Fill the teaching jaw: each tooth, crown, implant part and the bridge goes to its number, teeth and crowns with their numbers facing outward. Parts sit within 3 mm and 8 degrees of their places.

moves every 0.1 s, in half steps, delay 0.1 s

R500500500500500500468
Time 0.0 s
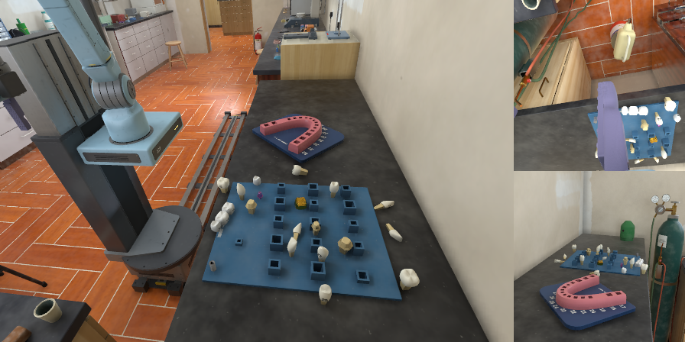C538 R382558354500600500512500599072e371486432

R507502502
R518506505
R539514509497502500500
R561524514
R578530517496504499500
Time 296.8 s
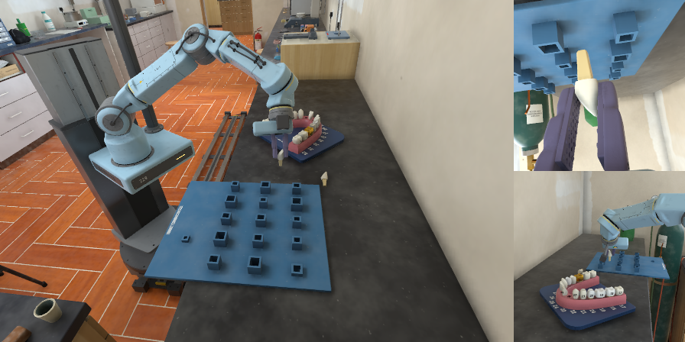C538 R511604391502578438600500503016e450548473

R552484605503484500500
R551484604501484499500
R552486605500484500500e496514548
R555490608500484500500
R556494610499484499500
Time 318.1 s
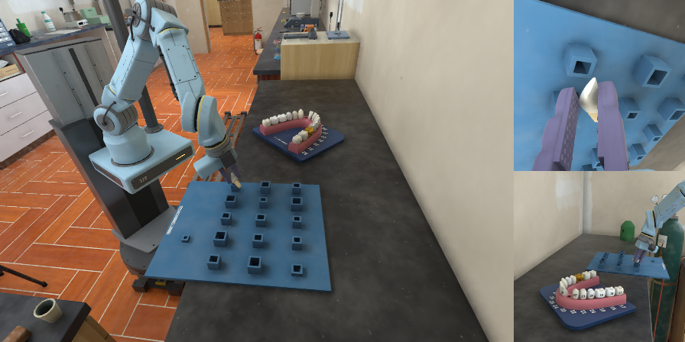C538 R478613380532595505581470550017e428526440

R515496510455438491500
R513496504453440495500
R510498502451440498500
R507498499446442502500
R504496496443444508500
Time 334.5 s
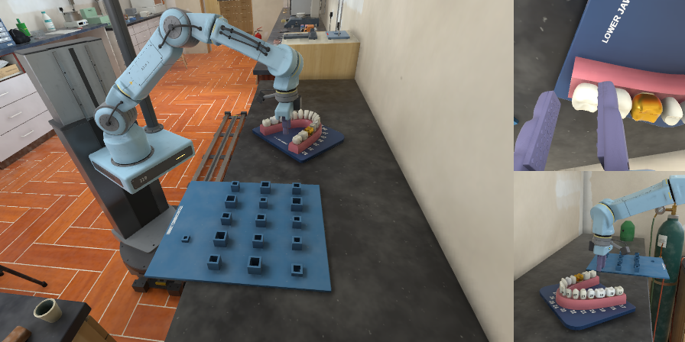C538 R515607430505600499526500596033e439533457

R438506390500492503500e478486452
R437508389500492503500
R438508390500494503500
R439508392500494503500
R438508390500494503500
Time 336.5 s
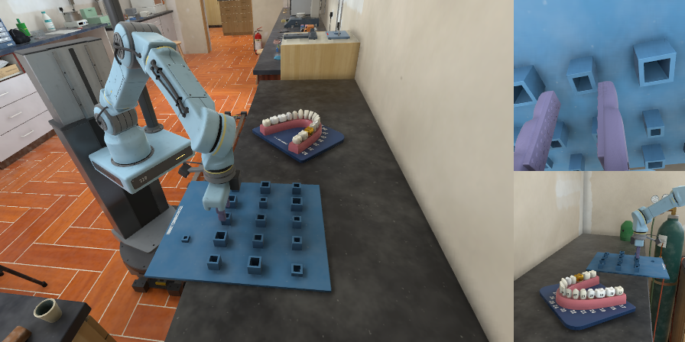C538 R472618355500600500511500599033e425536414

R501528499
R497518494
R497508494
hold
hold
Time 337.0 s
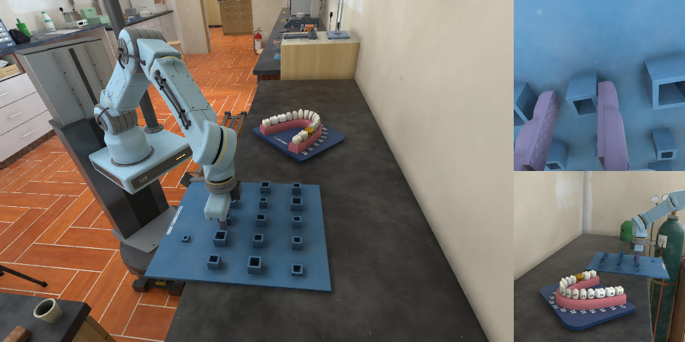C538 R472623354500600500511500599033e427539413

R501500499500500500467
hold
hold
hold
hold
hold
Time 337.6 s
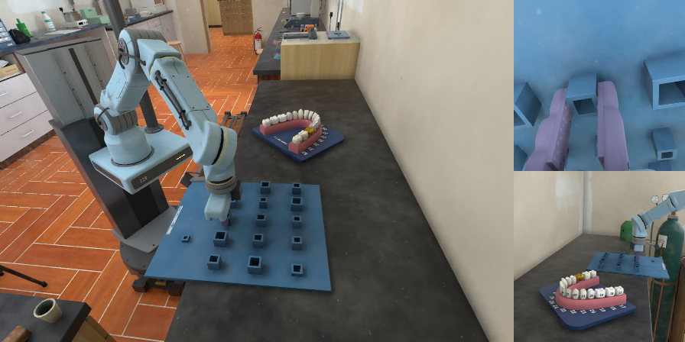C538 R472623354500600500511500599021e427539413

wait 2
R510500499
R520500497
R533500496
R540500495
R550500494
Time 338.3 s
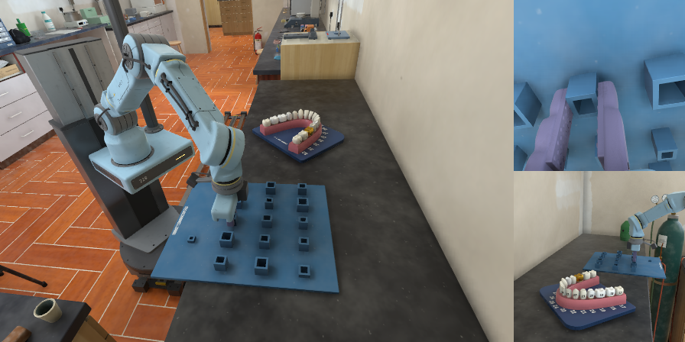C538 R477623353500600500511500599021e429542412

R557500492
R562500492
R564500494
R567500491
R564500491
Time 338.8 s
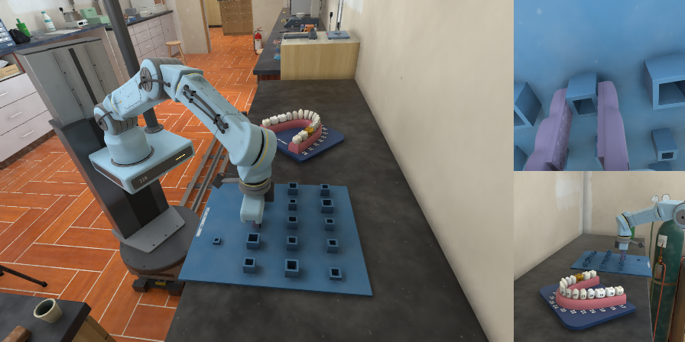C538 R492623351499600500511500599021e436555409

R551500492
R541500494
R528500495
hold
hold
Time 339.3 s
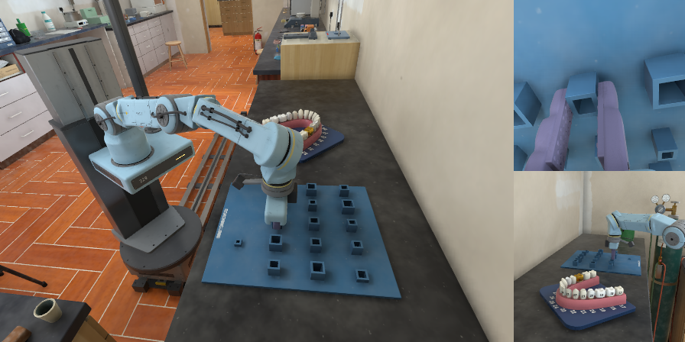C538 R503623350499600500511500599021e442576403

hold
R503500500500500497510
hold
R501500499500500500500
hold
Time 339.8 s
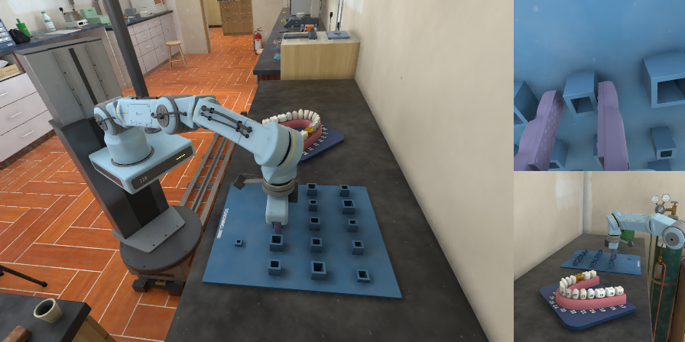C538 R504623350500600500511500599031e442576403

R500500500
R500494503
R501486504
R501474507499498499500
R507464516499490496500
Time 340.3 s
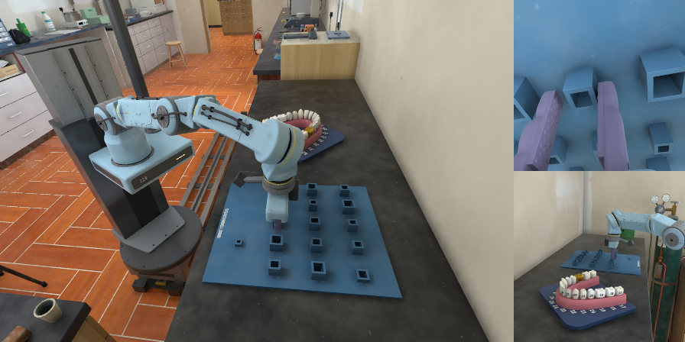C538 R504621350500600500511500599031e442577403

R517456529499476493500
R528454543494462491519
R539450563492448486500
R546450576489438483500
R547450577485434484500
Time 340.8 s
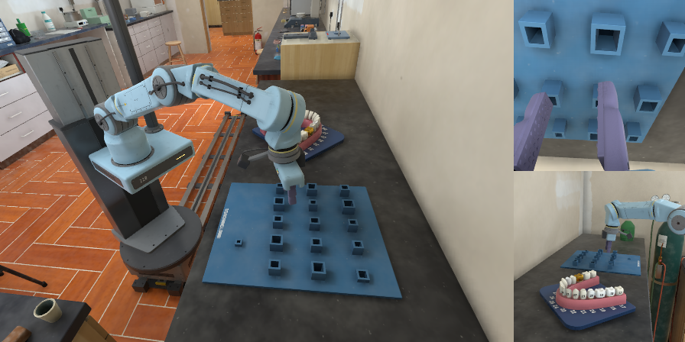C538 R511608362510599497477505597046e441560412

R550448580483434486500
R548446581482434484500
R548450578479434484500
R547452580478436486500
R547458580475438488500
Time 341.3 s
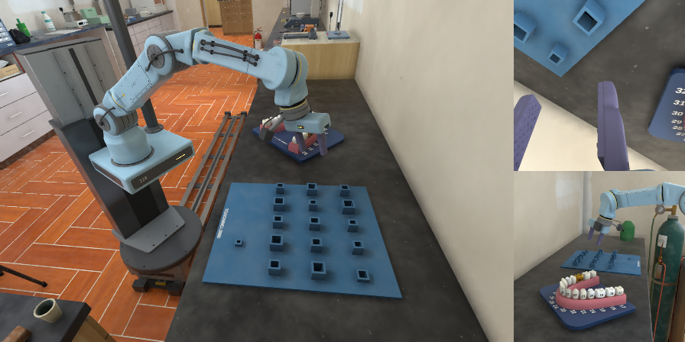C538 R524594384528596491426527562050e438543425

R547460580472438488500
R546464578470440487500
R543468573469442488500
R534476561473452493500
R525484543482470495500
